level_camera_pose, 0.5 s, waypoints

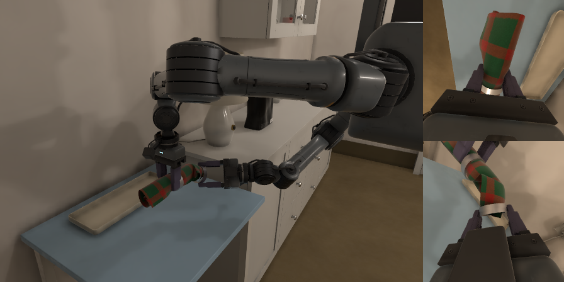R -27 468 876, -100 5 0, -4 -79 61, 58. L -120 437 764, 0 100 0, -82 0 57, 42. Base. Camera 603, 0 37 93, 100 -1 0
R493617469400505500496421561058 L470609441500600500418500557042 B500500500

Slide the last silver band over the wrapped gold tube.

R488610466406533490466410525053 L470609441500600500418500557037
